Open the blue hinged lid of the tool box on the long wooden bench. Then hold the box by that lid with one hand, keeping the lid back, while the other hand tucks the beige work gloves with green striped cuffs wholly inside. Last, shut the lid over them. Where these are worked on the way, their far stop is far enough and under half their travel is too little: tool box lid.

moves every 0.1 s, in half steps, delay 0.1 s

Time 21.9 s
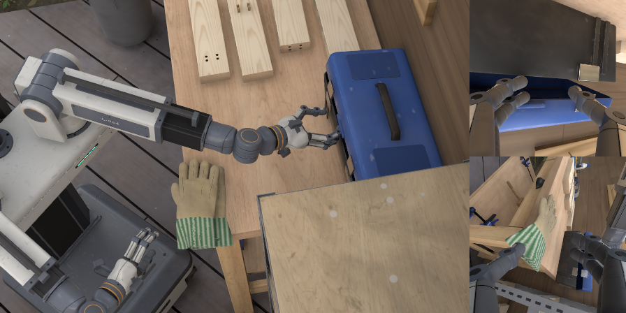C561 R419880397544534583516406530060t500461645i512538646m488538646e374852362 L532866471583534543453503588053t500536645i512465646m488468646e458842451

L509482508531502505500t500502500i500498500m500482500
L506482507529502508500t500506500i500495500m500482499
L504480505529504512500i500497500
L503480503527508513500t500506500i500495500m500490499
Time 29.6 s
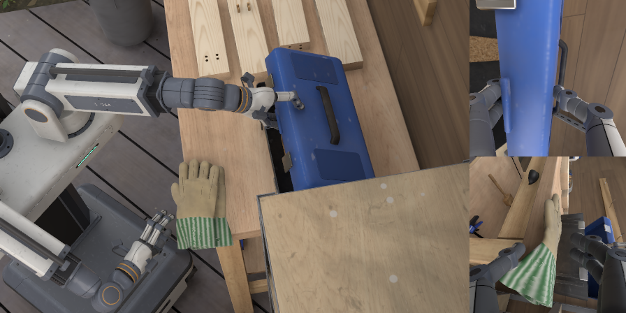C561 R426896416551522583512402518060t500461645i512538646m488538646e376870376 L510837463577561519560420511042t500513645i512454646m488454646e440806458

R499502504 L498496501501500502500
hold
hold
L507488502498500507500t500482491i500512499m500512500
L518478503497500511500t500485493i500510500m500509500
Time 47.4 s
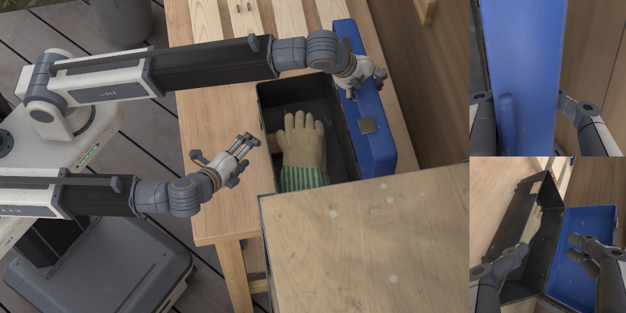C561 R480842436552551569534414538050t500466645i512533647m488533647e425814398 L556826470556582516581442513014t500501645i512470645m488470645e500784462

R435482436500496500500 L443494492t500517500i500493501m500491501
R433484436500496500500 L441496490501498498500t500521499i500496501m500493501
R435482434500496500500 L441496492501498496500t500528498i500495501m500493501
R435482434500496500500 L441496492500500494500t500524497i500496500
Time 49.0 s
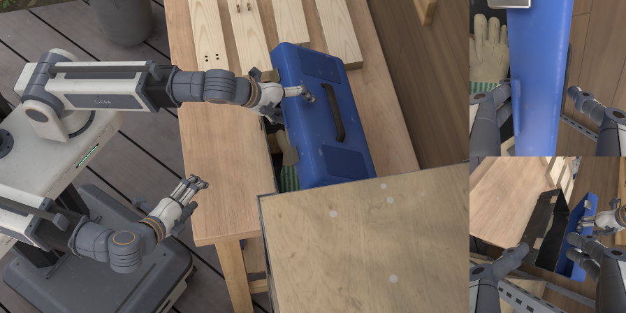C561 R452836408548551571532414539050t500466645i512533647m488533647e400810374 L512836463572566519566425511050t500536645i512468647m488468646e446801458

L480512497500500494500i500499500
hold
hold
L494506502495500504500t500505500i500496500m500495500
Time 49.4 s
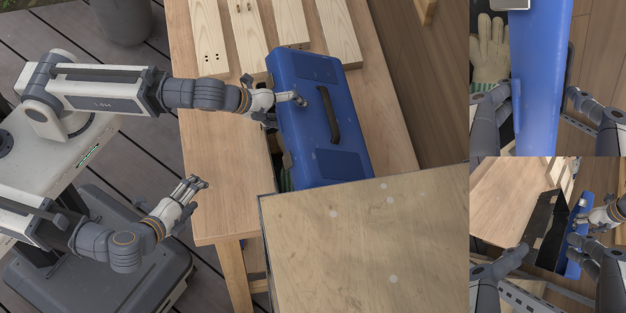C561 R452836408548551571532414539050t500466645i512533647m488533647e400810374 L509838463575563519562423511050t500534645i512466647m488467647e440806457

L492514502491498505500t500513500i500486500m500485500
L492518502492498507500t500519500i500476499m500476499
L492516502496500507500i500477498m500477498
L492516502498500507500t500509500i500483498m500484498
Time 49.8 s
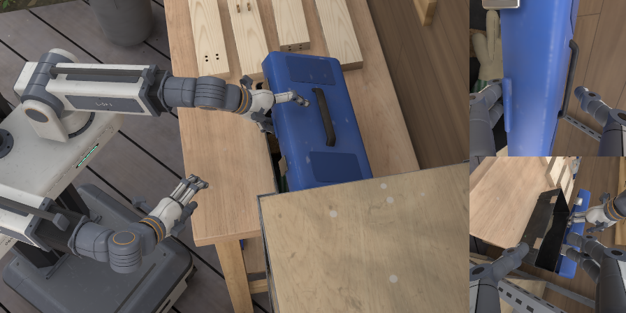C561 R452836408548551571532414539050t500466645i512533647m488533647e400810374 L508842463573567517565426515083t500548645i512449647m488448646e440807459

L492518500498500507500
L494518500i500497499m500499500
L494518500499500504500i500502500m500503501
L494518500500500506500i500504501m500506501
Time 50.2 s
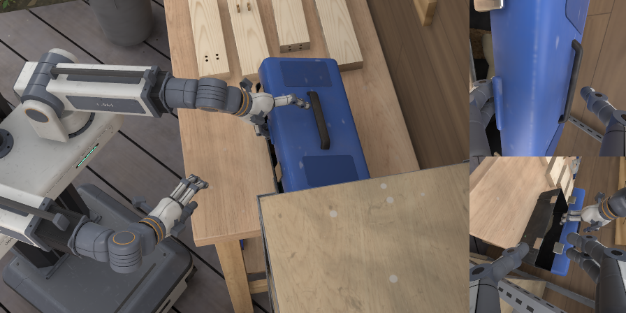C561 R452836408548551571532414539050t500466645i512533647m488533647e400810374 L507847463570570516568428516101t500554645i512436645m488436645e441809459

L492518500498500509500i500506501m500508502
L490518501498500509500i500507501m500509502
L487518500498500509500i500508501m500510502
L487518500498500509500i500507501m500509501
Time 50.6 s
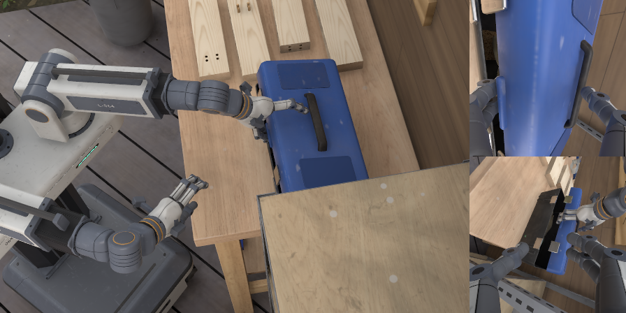C561 R452836408548551571532414539050t500466645i512533647m488533647e400810374 L505851463566574515572432516096t500554645i512442646m488441646e441811459

L487520500497500509500i500506501m500508501
L487522500497500511500i500504501m500506501
L487524500497500511500i500503501
L485522498497500511500m500504500
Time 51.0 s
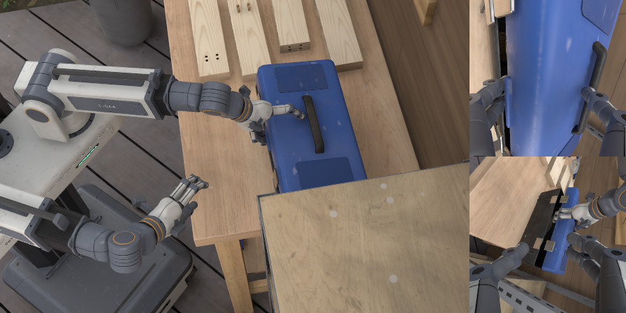C561 R452836408548551571532414539050t500466645i512533647m488533647e400810374 L503856463561578514576437517089t500554646i512448647m488448647e442813460

L480516497497500511500m500503500
L471502494496500514500m500502500
L462490492495500518500i500500499
L462490492494500521500t500496501i500499500
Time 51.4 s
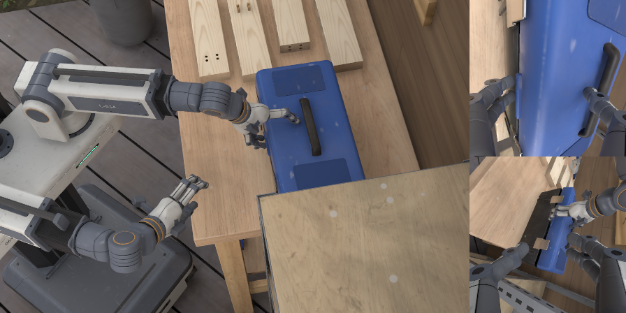C561 R452836408548551571532414539050t500466645i512533647m488533647e400810374 L499860462555583513581444519091t500557645i512449647m488449647e442813460

L472496496496500520500t500498500m500498499
L483506499496500516500t500499500i500498500
L491514498499500511500t500497500m500497500
L496520499m500498500
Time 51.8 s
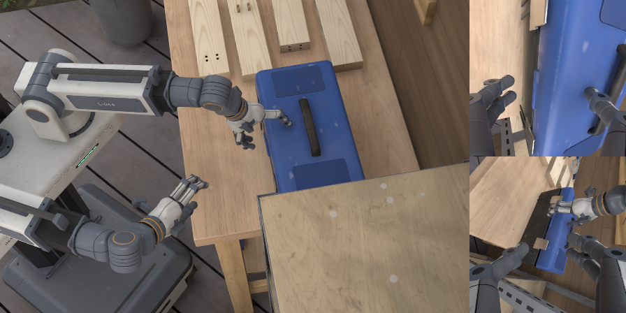C561 R452835408548551571532414539050t500466645i512533647m488533647e400810374 L493860461543590510587456520094t500559645i512448647m488449646e443810460

L498526501t500492501
L500528500499500502500t500491502
L501530502t500489502
L502528501t500486503
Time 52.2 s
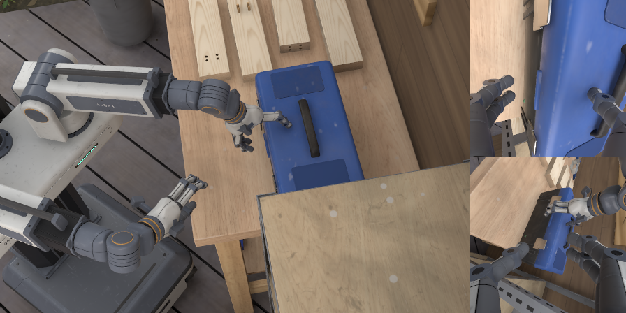C561 R452835408549551571532414539050t500466645i512533647m488533647e400810374 L492862461545589510587454520099t500563643i512447647m488447647e442812460

Lt500483503
Lt500480504
Lt500478504
Rt500496500i500504500m500505500 L505518503t500482505i500494500m500494500
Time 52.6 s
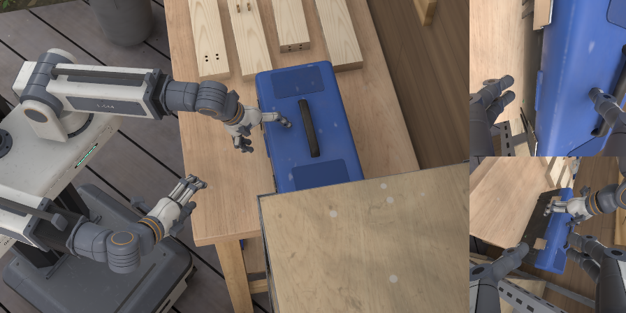C561 R452835408549551571532414539050t500466645i512533647m488533647e400810374 L492862461546588510586453520100t500564643i512447647m488447647e441813460

R501498498t500488500i500513500m500513500 L502502501t500487505i500489500m500489500
R496498495t500480500i500521500m500521500 L502480501t500483505i500495500m500495500
R493498492t500476500i500525500m500525500 L499462504497498511500t500492505i500491500m500491500
R491498492t500473500i500522500m500524500 L492448507t500502504i500490500m500490501
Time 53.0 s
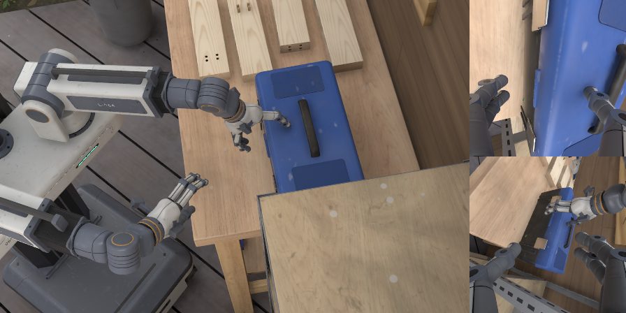C561 R452835407548551571532414539072t500455646i512544647m488544647e399810374 L492860461544589510587455520102t500558647i512439647m488439647e441811460

R489498493t500478499i500517500m500517500 L483440511499496504500t500512500i500490500m500490500
R489498493t500488500i500511500m500511500 L475438516499492504500t500516497i500493500m500493500
R489498493t500495499i500509499m500508499 L468436520499490504500t500515495
R489498493t500498500 L465436523499490504500i500498500
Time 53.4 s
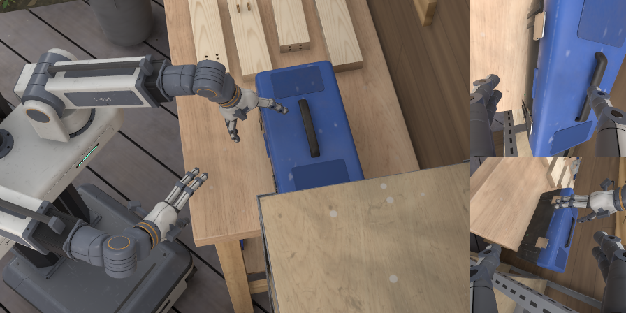C561 R450835405548551571532414539126t500426646i512570647m488571647e398810373 L488847464540591511588459525123t500567648i512427647m488427647e441801462

R489498491t500499500 L463436523499488504500
R491498492 L466440520499490502500
R494498495 L479462513501494502500
L491486505
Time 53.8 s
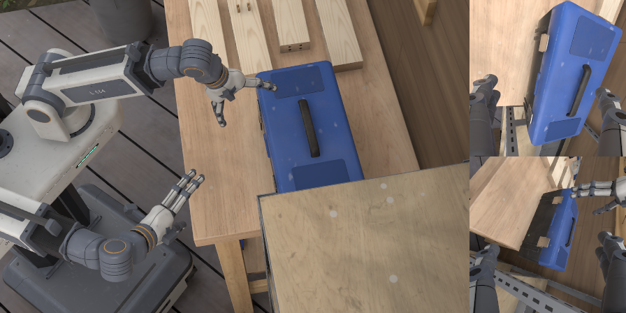C561 R448835404548551571532414539126t500425645i512574646m488574646e396810371 L482835468537592513587461531126t500574646i512426647m488426647e437790464

hold
hold
hold
hold
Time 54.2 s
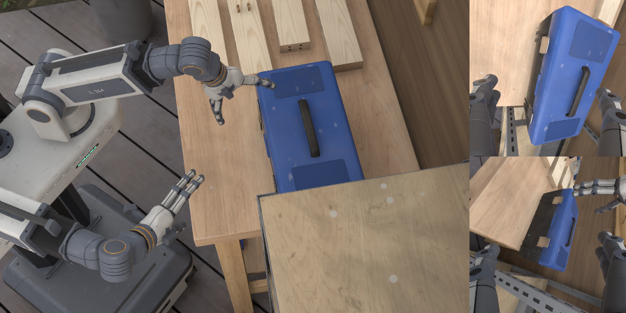C561 R448835404548551571532414539126t500425646i512574646m488574646e396810371 L481834468536592513587461531126t500575645i512426647m488426647e437789464

hold
hold
hold
hold
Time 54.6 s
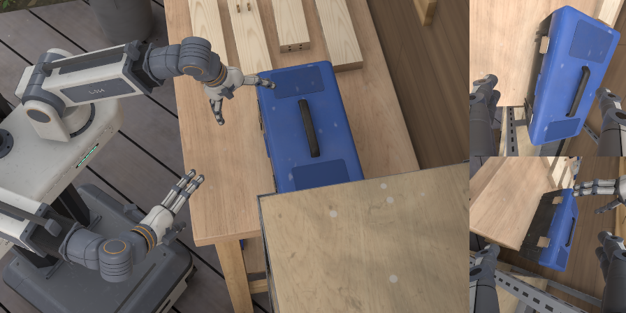C561 R448835404548551571532414539126t500425646i512574646m488574646e396810371 L481834468536592513587461531126t500575645i512426647m488426647e437789464

done
